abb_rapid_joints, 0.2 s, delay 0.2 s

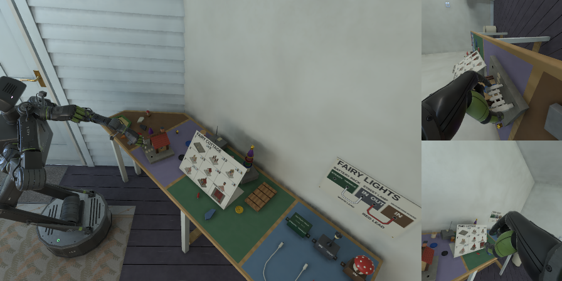R joints 124 51 -62 128 64 -104 86, 405 -182 1340, 66 13 -74, 74 -28 61, 10, tips 15 29 125, 16 64 125, 6 43 74, -10 40 66, -21 40 59. L joints 43 28 -50 92 28 -47 -39, 625 100 865, 73 24 -64, -29 96 2, 45, tips 16 -6 124, 15 -87 126, 7 -45 63, -10 -43 56, -22 -42 51. Torso joints 398. Base. Camera 684 -1172 2102, 24 67 -70, 96 -26 7
T_ROB_R: MoveAbsJ [124.5,51.0,-61.5,128.5,64.4,-103.6,85.7], vmax, fine, tool0;
T_ROB_R: g_MoveTo 9.5;
T_ROB_R: Set_thumb [15.3,29.3,124.7];
T_ROB_R: Set_index [15.5,64.3,125.0];
T_ROB_R: Set_middle [6.5,43.4,74.2];
T_ROB_R: Set_ring [-9.9,40.0,65.7];
T_ROB_R: Set_little [-21.1,39.6,59.1];
T_ROB_L: MoveAbsJ [43.2,27.7,-50.2,92.2,27.5,-46.6,-38.9], vmax, fine, tool0;
T_ROB_L: g_MoveTo 44.9;
T_ROB_L: Set_thumb [15.9,-6.0,124.5];
T_ROB_L: Set_index [14.8,-87.0,125.5];
T_ROB_L: Set_middle [6.6,-44.9,62.8];
T_ROB_L: Set_ring [-9.8,-42.7,55.6];
T_ROB_L: Set_little [-21.6,-41.5,50.9];
Set_torso [398.3];
Set_base [0.0,0.0,0.0];

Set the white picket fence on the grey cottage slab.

T_ROB_R: g_MoveTo 9.4;
T_ROB_R: Set_thumb [15.4,29.3,124.7];
T_ROB_R: Set_index [15.4,64.7,125.1];
T_ROB_R: Set_middle [6.4,43.5,73.6];
T_ROB_R: Set_ring [-10.0,40.5,65.5];
T_ROB_R: Set_little [-20.8,39.6,59.2];
T_ROB_L: MoveAbsJ [43.0,27.5,-50.2,91.6,27.2,-45.8,-39.1], vmax, fine, tool0;
T_ROB_L: g_MoveTo 29.9;
T_ROB_L: Set_thumb [14.9,-29.0,122.5];
T_ROB_L: Set_index [15.8,-64.0,123.6];
T_ROB_L: Set_middle [6.6,-44.9,62.7];
T_ROB_L: Set_ring [-9.9,-42.9,55.2];
T_ROB_L: Set_little [-21.2,-41.5,50.9];
Set_base [0.2,0.0,0.0];
